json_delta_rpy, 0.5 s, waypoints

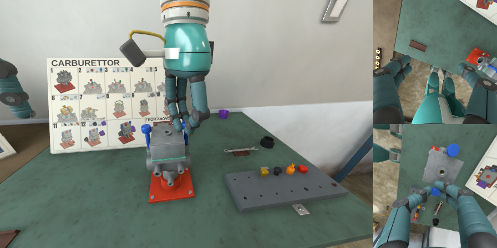R 401 -43 170, 1 0 -100, 93 37 0, 3, tips 0 -12 144, 12 6 145, -12 11 146. L 370 239 221, 0 -1 -100, 35 -94 1, 95, tips 0 56 146, 12 -55 147, -12 -56 147. Base. Head -9 29. Camera 198 -14 283, 87 -13 -48, -15 -99 0

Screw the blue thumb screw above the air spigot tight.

{"right": {"position": {"x": -0.3, "y": 2.6, "z": 0.4}, "rotation": {"roll": 0.4, "pitch": 0.2, "yaw": -64.5}, "grip": 0.00, "thumb": {"thumb_x": 0.0, "thumb_y": 28.4, "thumb_z": -17.1}, "index": {"index_x": 0.0, "index_y": -21.1, "index_z": -12.0}, "middle": {"middle_x": 0.0, "middle_y": -24.5, "middle_z": -12.5}}, "left": {"position": {"x": -0.4, "y": 0.1, "z": 0.0}, "thumb": {"thumb_x": 0.0, "thumb_y": 0.1, "thumb_z": 0.0}, "index": {"index_x": 0.0, "index_y": 0.2, "index_z": 0.1}, "middle": {"middle_x": 0.0, "middle_y": -0.3, "middle_z": -0.1}}, "head": {"pan": 0.1, "tilt": -0.1}}
